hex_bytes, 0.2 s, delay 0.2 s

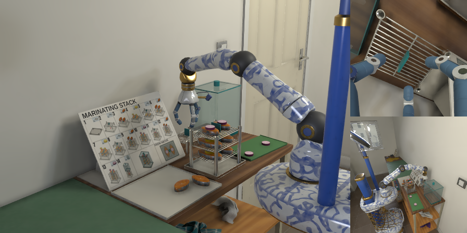R 52 585 1751, 1 100 -1, -66 0 -75, 67, tips 0 -49 147, 33 19 147, -33 19 147. Base. Camera 704, 0 30 95, 100 1 0

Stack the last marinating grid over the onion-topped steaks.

800800800800800800BE48008608017FB7FA8018057FA801800800800
